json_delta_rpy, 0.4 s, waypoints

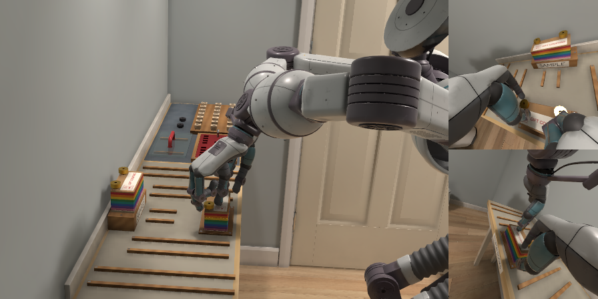R 644 117 68, 13 25 -96, 56 78 28, 17, tips 21 32 153, 23 84 154, 8 55 93. L 693 232 76, -1 -7 -100, -78 -62 5, 17, tips 21 -32 153, 23 -84 155, 9 -54 92. Base. Camera 616 1489 681, 3 -94 -35, -100 -5 4

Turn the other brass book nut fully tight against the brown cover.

{"right": {"position": {"x": 0.2, "y": -0.3, "z": -5.0}, "rotation": {"roll": -0.7, "pitch": 0.4, "yaw": -0.1}, "grip": 0.13, "thumb": {"thumb_x": 0.3, "thumb_y": -0.1, "thumb_z": 0.0}, "index": {"index_x": -0.1, "index_y": -1.9, "index_z": -0.3}, "middle": {"middle_x": 0.0, "middle_y": 0.2, "middle_z": 0.3}}, "left": {"position": {"x": -0.1, "y": 0.1, "z": -0.6}, "rotation": {"roll": 0.2, "pitch": 0.2, "yaw": -0.1}, "grip": 0.10, "thumb": {"thumb_x": 1.0, "thumb_y": -5.0, "thumb_z": 0.0}, "index": {"index_x": 1.0, "index_y": 5.1, "index_z": 0.0}, "middle": {"middle_x": 0.0, "middle_y": -0.8, "middle_z": 0.3}}}
